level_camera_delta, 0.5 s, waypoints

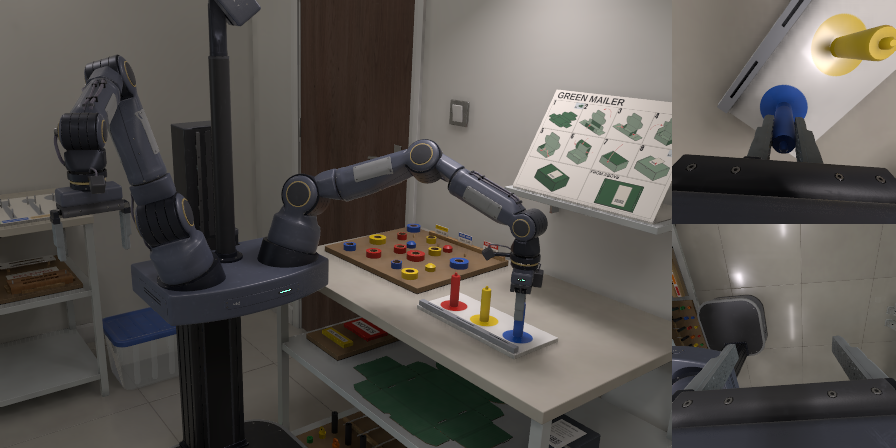R -456 428 1207, 0 100 0, -81 0 -59, 110. L 452 679 1481, 0 100 0, 34 0 94, 23. Base. Camera 754, 0 30 96, 100 -1 0

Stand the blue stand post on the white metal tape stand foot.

R501500500 L501501500500515500511 B500500500
